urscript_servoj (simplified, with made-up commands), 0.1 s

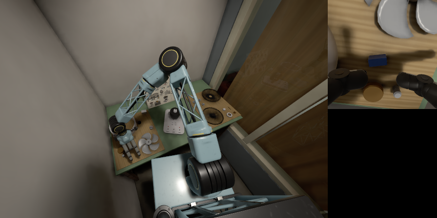R joints -3 60 60 124 -74 51 -90, 377 405 861, -4 -2 -100, -92 -39 5, 39, tips 0 -32 158, 30 125 156, 0 30 160, -30 125 156. Torso joints 556. Base. Camera 15 191 1701, 61 -10 -78, -16 -99 0
servoj([-0.0580, 1.0555, 1.0505, 2.1619, -1.2888, 0.8841, -1.5793])
rq_move(190)
set_thumb([0.000, -0.032, 0.158])
set_index([0.030, 0.125, 0.156])
set_middle([0.000, 0.030, 0.160])
set_ring([-0.030, 0.125, 0.156])
set_torso([0.556])
set_base([0.000, 0.000, 0.0000])

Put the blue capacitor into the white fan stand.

servoj([-0.0657, 1.0608, 1.0371, 2.1607, -1.3016, 0.8753, -1.5761])
rq_move(189)
